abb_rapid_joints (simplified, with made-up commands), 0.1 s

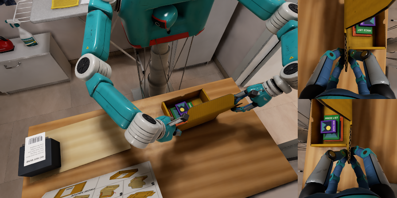R joints 67 35 -39 56 -85 93 -106, 570 -167 150, -14 55 -83, 68 -56 -48, 5, tips 0 -8 124, 13 0 123, 0 11 123, -7 0 125. L joints 75 38 -63 64 -70 75 -95, 560 103 147, -9 -54 -84, -63 -62 47, 7, tips 0 10 123, 11 0 124, 0 -10 124, -9 0 124. Torso joints 480. Base. Camera 723 -302 708, -47 14 -87, 30 95 -1
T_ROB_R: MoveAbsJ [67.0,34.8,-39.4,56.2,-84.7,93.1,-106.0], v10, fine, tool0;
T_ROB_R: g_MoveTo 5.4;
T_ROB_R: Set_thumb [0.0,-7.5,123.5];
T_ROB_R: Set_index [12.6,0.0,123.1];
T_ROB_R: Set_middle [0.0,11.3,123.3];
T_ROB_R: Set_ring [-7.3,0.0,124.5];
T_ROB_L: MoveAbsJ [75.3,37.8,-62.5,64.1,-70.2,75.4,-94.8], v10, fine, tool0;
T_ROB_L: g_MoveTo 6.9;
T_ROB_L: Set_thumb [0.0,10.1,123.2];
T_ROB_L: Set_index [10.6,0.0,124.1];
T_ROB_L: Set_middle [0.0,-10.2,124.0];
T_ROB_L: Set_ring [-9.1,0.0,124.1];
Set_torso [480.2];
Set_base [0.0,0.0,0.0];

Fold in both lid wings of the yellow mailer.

T_ROB_R: MoveAbsJ [66.9,34.9,-39.4,56.6,-84.7,92.9,-105.6], v20, fine, tool0;
T_ROB_R: g_MoveTo 0.0;
T_ROB_R: Set_thumb [0.0,7.5,114.5];
T_ROB_R: Set_index [-8.3,0.0,111.3];
T_ROB_R: Set_middle [0.0,-8.7,111.2];
T_ROB_R: Set_ring [12.6,0.0,109.5];
T_ROB_L: MoveAbsJ [75.2,38.0,-62.5,64.5,-70.2,75.2,-94.4], v20, fine, tool0;
T_ROB_L: g_MoveTo 0.0;
T_ROB_L: Set_thumb [0.0,-3.8,116.0];
T_ROB_L: Set_index [-6.9,0.0,112.8];
T_ROB_L: Set_middle [0.0,6.8,112.7];
T_ROB_L: Set_ring [7.7,0.0,112.9];
Set_base [0.1,0.0,0.0];
